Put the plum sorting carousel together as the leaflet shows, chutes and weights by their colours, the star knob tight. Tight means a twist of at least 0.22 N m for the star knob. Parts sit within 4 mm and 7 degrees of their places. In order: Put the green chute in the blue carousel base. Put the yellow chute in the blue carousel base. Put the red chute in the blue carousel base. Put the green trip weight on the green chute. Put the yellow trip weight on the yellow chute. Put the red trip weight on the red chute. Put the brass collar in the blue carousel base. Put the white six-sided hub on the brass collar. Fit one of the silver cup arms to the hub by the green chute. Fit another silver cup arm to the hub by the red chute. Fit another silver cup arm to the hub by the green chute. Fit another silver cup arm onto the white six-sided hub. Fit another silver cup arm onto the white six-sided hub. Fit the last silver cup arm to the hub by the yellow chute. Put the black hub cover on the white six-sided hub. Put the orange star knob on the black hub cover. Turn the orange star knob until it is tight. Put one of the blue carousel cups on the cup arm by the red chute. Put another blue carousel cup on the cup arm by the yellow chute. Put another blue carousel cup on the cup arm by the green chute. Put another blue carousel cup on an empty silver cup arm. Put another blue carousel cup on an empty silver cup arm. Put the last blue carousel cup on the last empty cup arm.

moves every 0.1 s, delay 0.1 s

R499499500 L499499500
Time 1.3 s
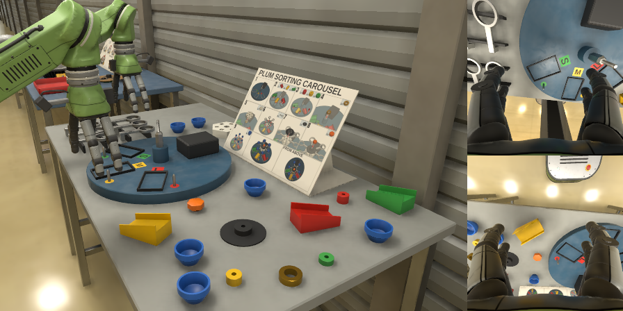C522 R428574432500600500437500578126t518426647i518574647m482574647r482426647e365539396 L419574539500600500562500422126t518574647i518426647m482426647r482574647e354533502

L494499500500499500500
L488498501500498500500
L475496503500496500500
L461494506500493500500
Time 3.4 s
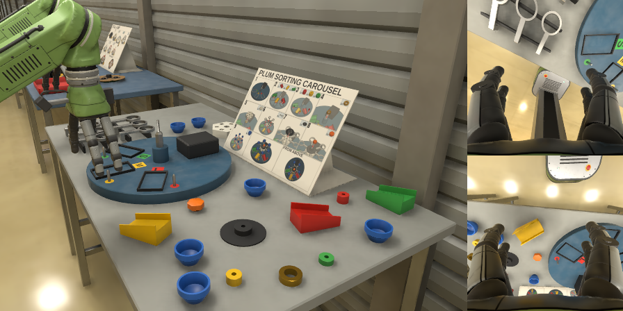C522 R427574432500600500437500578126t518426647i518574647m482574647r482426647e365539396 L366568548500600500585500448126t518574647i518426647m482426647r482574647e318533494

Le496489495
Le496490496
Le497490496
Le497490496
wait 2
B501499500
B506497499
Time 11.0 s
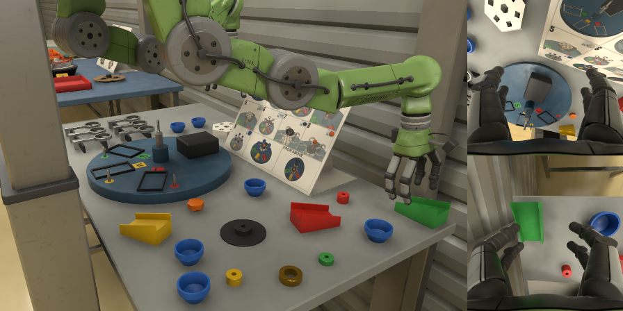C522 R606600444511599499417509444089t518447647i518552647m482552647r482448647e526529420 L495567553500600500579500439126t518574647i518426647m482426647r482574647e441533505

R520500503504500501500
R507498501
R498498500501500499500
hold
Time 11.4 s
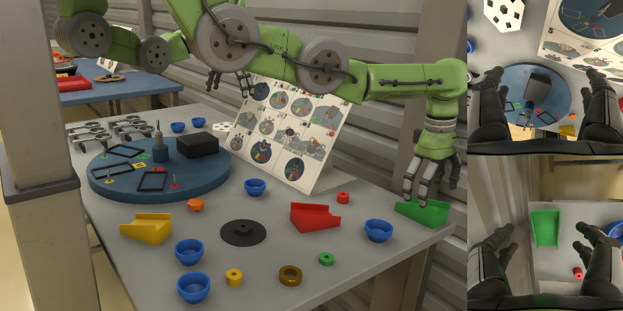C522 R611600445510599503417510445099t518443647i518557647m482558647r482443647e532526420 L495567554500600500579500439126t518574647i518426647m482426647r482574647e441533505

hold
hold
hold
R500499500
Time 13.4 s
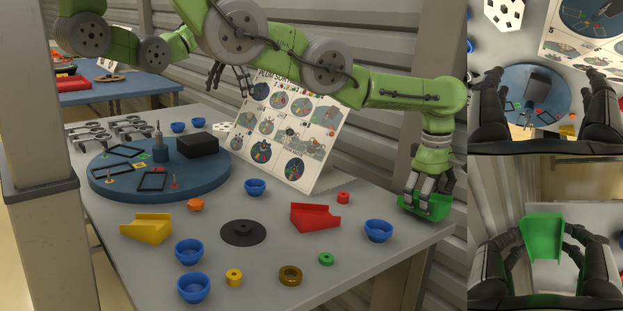C522 R612607446510599503417510445049t518466646i518531646m482532646r482466646e534526421 L495567554500600500579500439126t518574647i518426647m482426647r482574647e441532505

R498480499t500521494i500465487m500464487r500538486
R499488500i500466487m500465487r500537486
R499496500t500520495r500537487
hold
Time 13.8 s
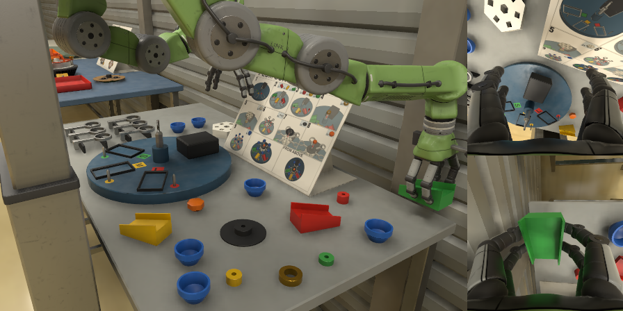C522 R612602446510599503417510445050t518466646i518531646m482532646r482466646e533525421 L495567554500600500579500439126t518574647i518426647m482426647r482574647e441532505

Ri500467488m500466488
R498498499 L498499500
R493494496500500501500 L492501503500498500500
R486489493 L483503507500495500500
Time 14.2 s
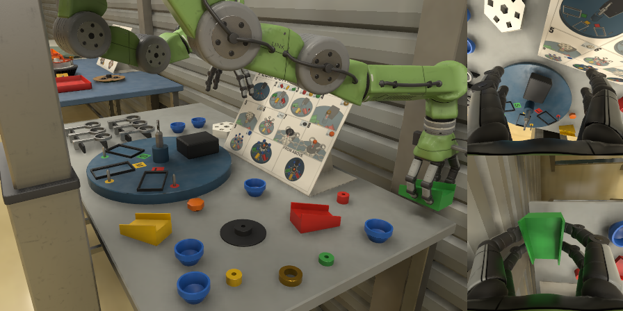C522 R611601445510599503417510445050t518466646i518531646m482532646r482466646e532526420 L494568554500600500580500439126t518574647i518426647m482426647r482574647e441533505

R474479491499500503500 L468506513500490500500
R462472493498500505500 L455509519500485500500
R459467505498500505500r500536487 L445512523500483500500
R462469517498500506500 L441513524500482500500
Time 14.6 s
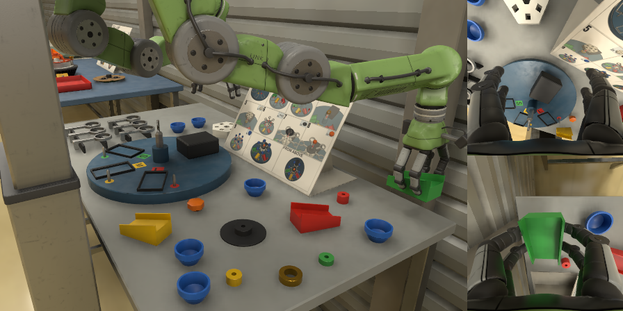C522 R599591444505600502417505445050t518466646i518531646m482532646r482466646e522529418 L478571561500600499589499455126t518574647i518426647m482426647r482574647e434536504

R473476520 L439514522500481500500
R485485516499500504500 L440513521501481501500
R493493508 L440513519501481501500
L439513517500481501500
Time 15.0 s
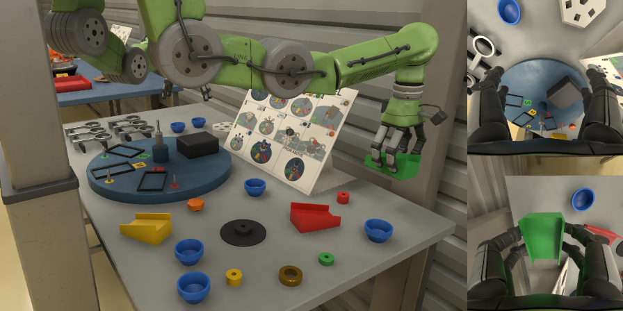C522 R591584450501600500417501445050t518466646i518531646m482532646r482466646e519527421 L453577570501600500598499481126t518574647i518426647m482426647r482574647e426541503

L438513515500480501500
L437513514501480501500
L440512513501482501500
L445511511500484501500
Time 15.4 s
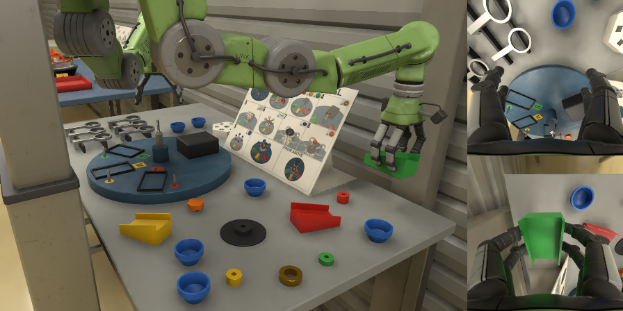C522 R591584450500600500417500445050t518466646i518531646m482532646r482466646e519527420 L427582576501600500600499509126t518574647i518426647m482426647r482574647e421544503

L459508507500488501500
L474505504500492501500
L488502502
L496500499
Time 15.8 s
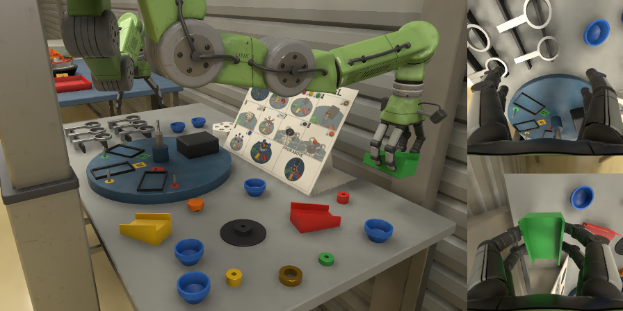C522 R591584450500600500417500445050t518466646i518531646m482532646r482466646e519527421 L415585579501600499598499521126t518574647i518426647m482426647r482574647e418545505

hold
hold
hold
hold
B497502500
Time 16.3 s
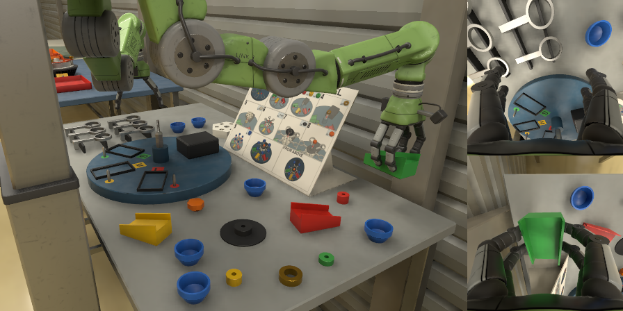C522 R591584450500600500417500445050t518466646i518531646m482532646r482466646e519527421 L415585578500600500598500521126t518574647i518426647m482426647r482574647e418545505

B489506500
B476513500
B464519499
B454525499
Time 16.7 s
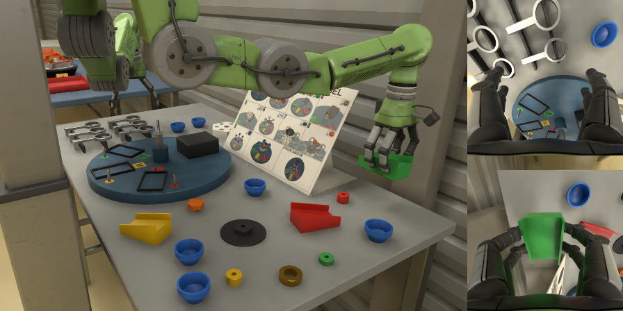C522 R583586449499600500417500445050t518466646i518531646m482532646r482466646e509527420 L407585578500600500598500521126t518574647i518426647m482426647r482574647e409545504

B447528499
B443530500
L500501501 B444530500
B447529500
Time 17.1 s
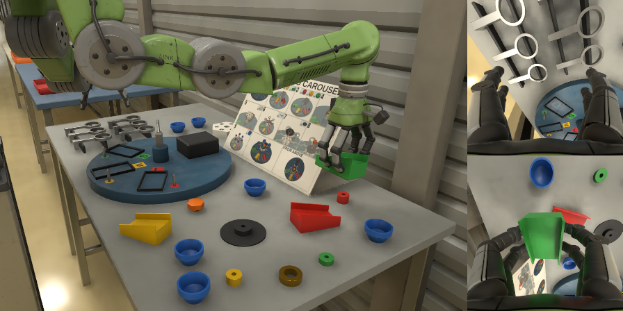C522 R554584447500600500416501445050t518466646i518531646m482532646r482466646e483527418 L379585576501600500598499521126t518574647i518426647m482426647r482574647e383545502

B454525499
B463520499
B474514500
B486507500
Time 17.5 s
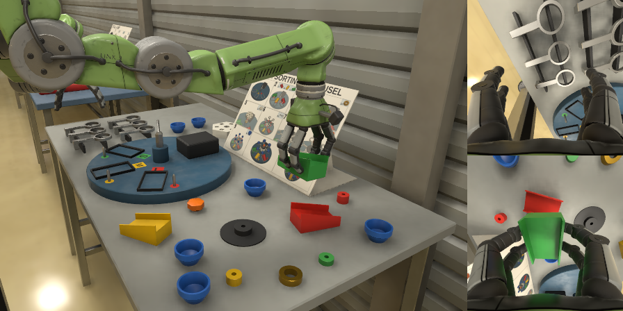C522 R536584446501600500416501445050t518466646i518531646m482532646r482466646e466527417 L361585575501600500598499521126t518574647i518426647m482426647r482574647e365545502

hold
hold
hold
R500500500
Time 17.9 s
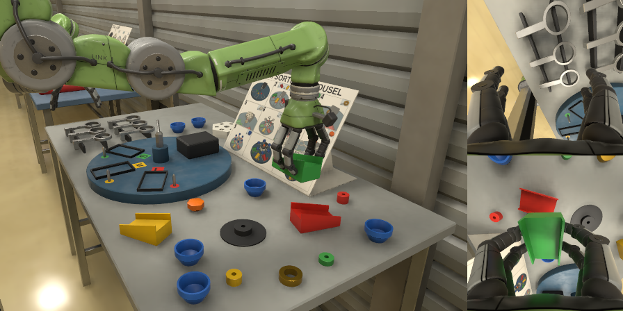C522 R537585446500600500416500445050t518466646i518531646m482532646r482466646e465527416 L362585575500600500598500521126t518574647i518426647m482426647r482574647e364545501

hold
hold
hold
hold
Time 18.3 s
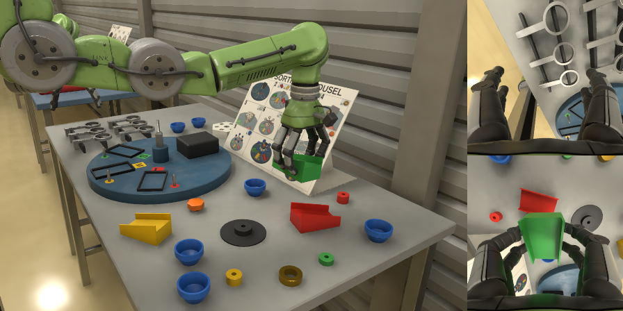C522 R536584446500600500416500445050t518466646i518531646m482532646r482466646e464527416 L361585575501600500598499521126t518574647i518426647m482426647r482574647e364545501

hold
hold
R492499503500499500500
R481497508500498500500
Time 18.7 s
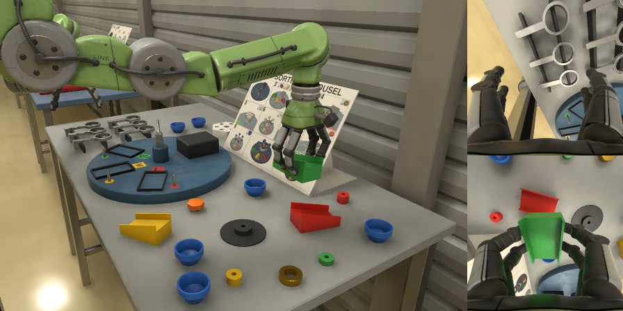C522 R535585446500600500417500445050t518466646i518531646m482532646r482466646e464527417 L361585575500600500598500521126t518574647i518426647m482426647r482574647e364545501

R465496516501497499500
R452496523501495499500
R442496527501494499500
R439495528501494500500
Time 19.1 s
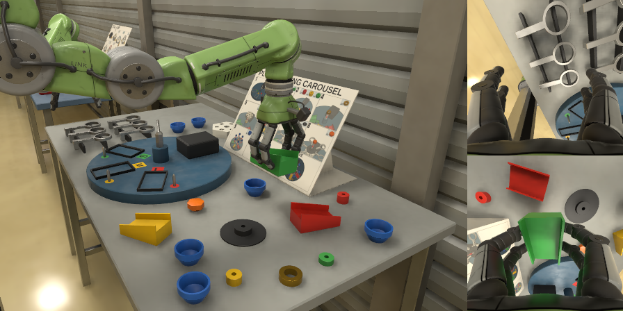C522 R518583455502600501420503440050t518466646i518531646m482532646r482466646e450532416 L361585575500600500598500521126t518574647i518426647m482426647r482574647e364545501

R438496528501494500500
R438496528500493500500
R438496528500493500500
R438496529501494500500
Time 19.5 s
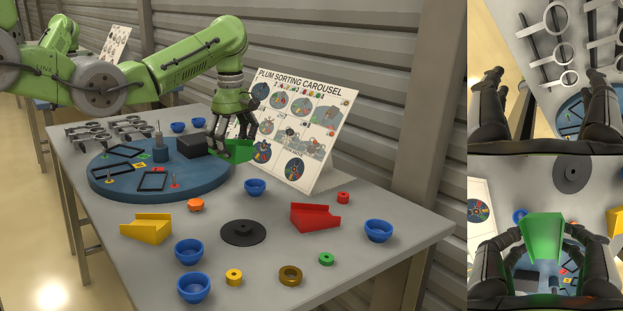C522 R492581467504600502426504433050t518466646i518531646m482532646r482466646e435535414 L361585575500600500598500521126t518574647i518426647m482426647r482574647e364545501

R438496529501494500500
R438496529501494500500
R439496531501493501500
R440496533501493500500
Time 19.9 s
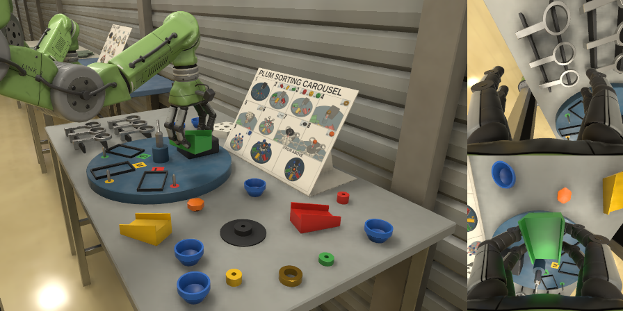C522 R467580479505600503433506426050t518466646i518531646m482532646r482466646e426536413 L361585575500600500598500521126t518574647i518426647m482426647r482574647e364545501

R442496536501494500500
R443496538501494500500
R445496541501493500500
R447497543501493500500
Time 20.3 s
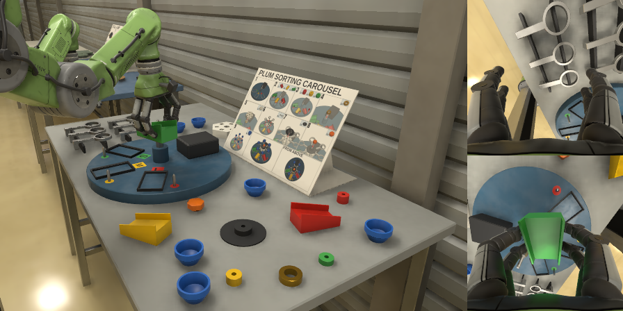C522 R444578495506600504440507420050t518466646i518531646m482532646r482466646e422536420 L361585575500600500598500521126t518574647i518426647m482426647r482574647e364545501

R451501545502494500500
R455508545502494500500
R460522544502494500500
R465534542502495499500e489501533
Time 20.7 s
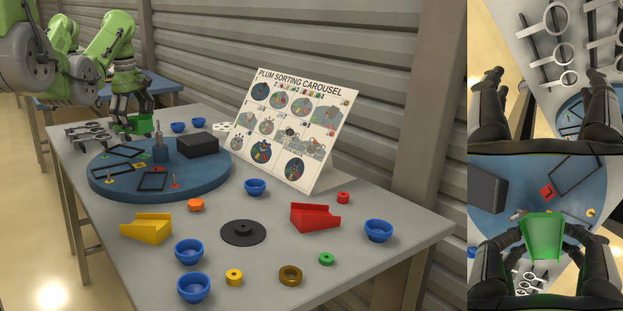C522 R425583514507600505447508416050t518466646i518531646m482532646r482466646e418536435 L361585575500600500598500521126t518574647i518426647m482426647r482574647e364545501

R470540540502496499500
R475537537502496500500
R482527529502497500500
R489517519502498500500
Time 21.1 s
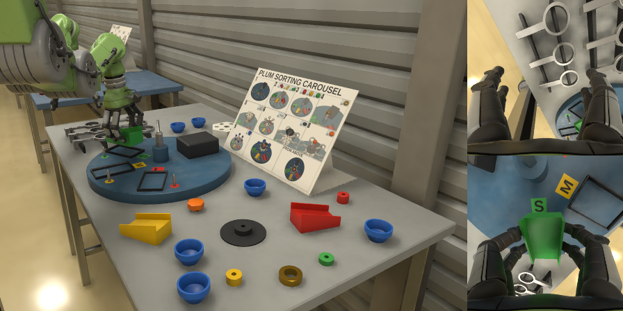C522 R415598529508600505452508413050t518466646i518531646m482532646r482466646e414534448 L361585575500600500598500521126t518574647i518426647m482426647r482574647e364545501

R495508509
R499502502502499501500
R500499499
hold
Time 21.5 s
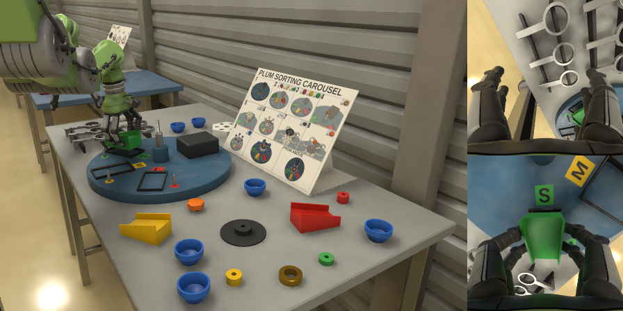C522 R414600531507600507453509412050t518466646i518531646m482532646r482466646e414534450 L361585575500600500598500521126t518574647i518426647m482426647r482574647e364545501

hold
hold
hold
hold
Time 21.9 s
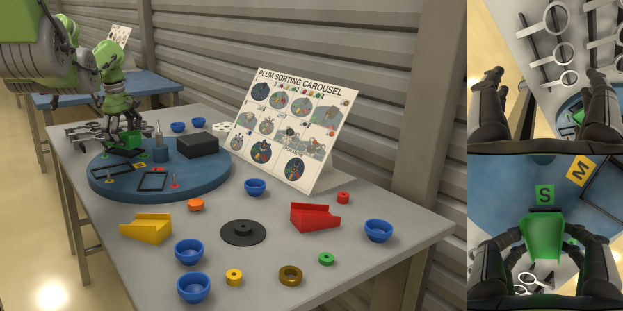C522 R414600532507600507453510412050t518466646i518531646m482532646r482466646e414534450 L361585575500600500598500521126t518574647i518426647m482426647r482574647e364545501

hold
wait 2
R500502499
R499505500
R499509500
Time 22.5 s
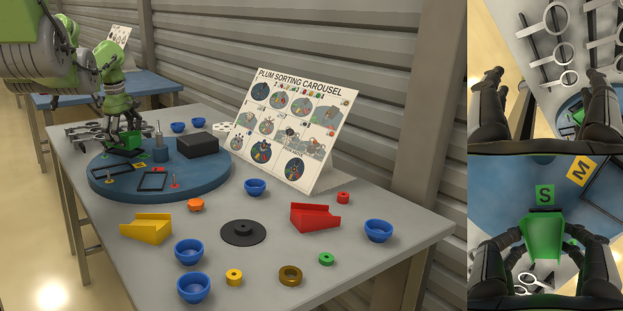C522 R414601532507599507453510412050t518466646i518531646m482532646r482466646e414534450 L361585575500600500598500521126t518574647i518426647m482426647r482574647e364545501

R499511499
R500511498
R500509498
hold
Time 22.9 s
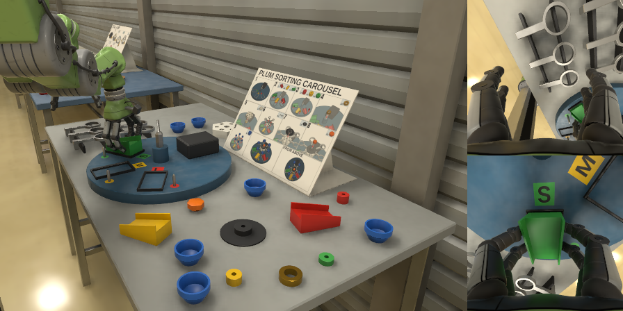C522 R413606532507600507453509412050t518466646i518531646m482532646r482466646e414535451 L361585575500600500598500521126t518574647i518426647m482426647r482574647e364545501

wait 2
Rt500515497i500474492m500474492r500528492
Rt500505499i500491498m500491498r500510498
Rt500499500i500501500m500501500r500499500
Rt500499500i500501500m500501500r500499500
Rt500499500i500502500m500501500r500499500
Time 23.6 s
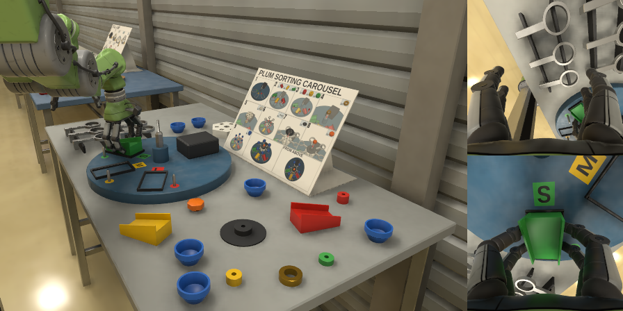C522 R413606532507600507453509412053t518464646i518533646m482534646r482464646e414535451 L361585575500600500598500521126t518574647i518426647m482426647r482574647e364545501

Rt500498500i500502500m500502500r500499500
Rt500495500i500507500m500507500r500495500
Rt500491500i500510500m500511500r500491500
Rt500494500m500508500r500493500
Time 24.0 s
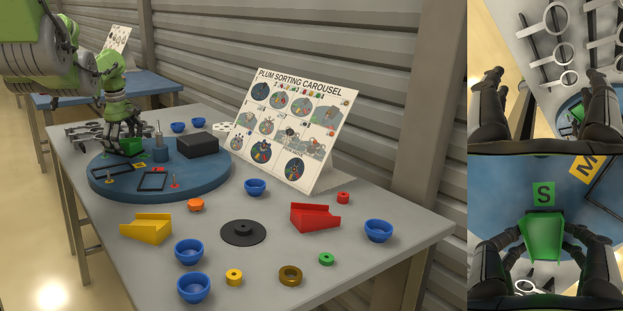C522 R413606532507600507453510412064t518458646i518539646m482540646r482460647e414535451 L361585575500600500598500521126t518574647i518426647m482426647r482574647e364545501

Rt500498500r500496500
R500495499 Lt500495500i500505500m500505500r500495500
R500488499 Lt500490500i500510500m500510500r500490500
R502478498500501500500 Lt500488500i500512500m500512500r500488500
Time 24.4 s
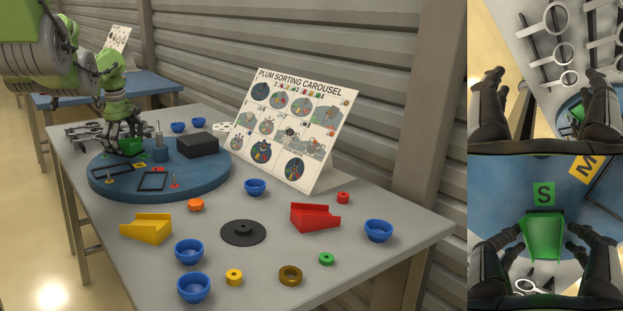C522 R413604532507599507453510412072t518456646i518544646m482544646r482456647e414535450 L361585575500600500598500521121t518569647i518431647m482431647r482569647e364545501

R506468495500502500500 Lt500490500i500511500m500511500r500489500
R516463489500504500500 L503499498t500493500i500504500m500504500r500496500
R531468478500507501500 L510500497500499500500t500498500i500502500m500502500r500498500
R544475468500511501500e510502488 L522501496500497500500t500493502i500520501m500520501r500480501e505498497
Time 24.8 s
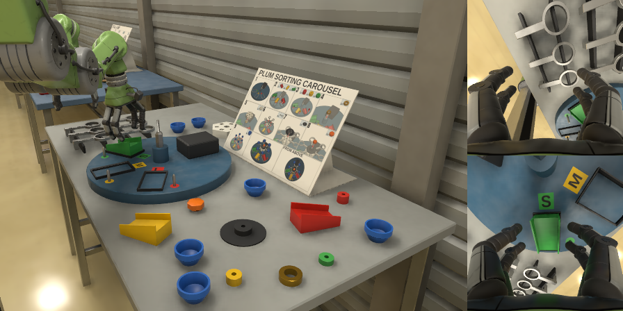C522 R420591528507599508448510415072t518456646i518544646m482544646r482456647e417534446 L363585575501600500598500521102t518558647i518440647m482440647r482560647e364545501

R551479462499513501500 L539502493500495500500t500503500i500502500m500502500r500498500
R553483459500513501500 L552502489501493500500t500499500i500504500m500504500r500496500
R553492456499513502500 L559504484501492500500t500502499i500491499m500491499r500509499
R551498454499514502500 L561504480500491499500t500500499
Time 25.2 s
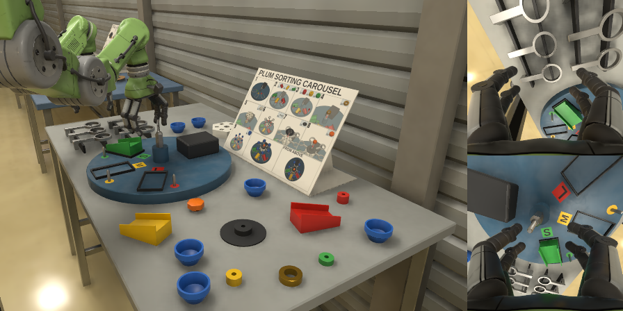C522 R441584512506600507433509426072t518456646i518544646m482544646r482456647e424537433 L382587571500600500595500530095t518557647i518446647m482446647r482554647e368547498

R550502452499514501500 L560504475500491499500
R548504451499514501500 L559503471500491499500
R547504449499514501500 L556504466500491499500
R545504447499514501500e504501472 L553504462500491499500
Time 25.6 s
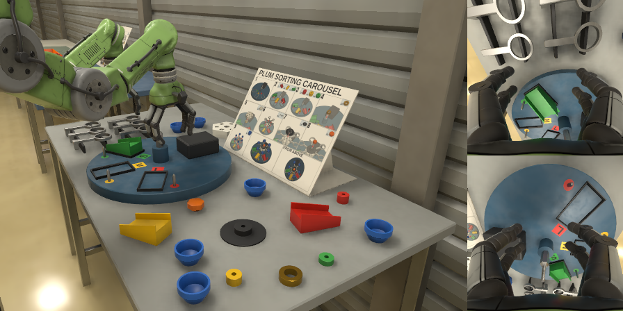C522 R462585492504600506420507441072t518456646i518544646m482544646r482456647e427540420 L407589560499600500591500542100t518558647i518442647m482442647r482558647e372549495

R543504446499514500500 L551504458500492499500
R541504445499514500500 L548503455500492499500
R540505443499514501500 L545504451499491499500
R538505442499514501500 L541504448499491499500
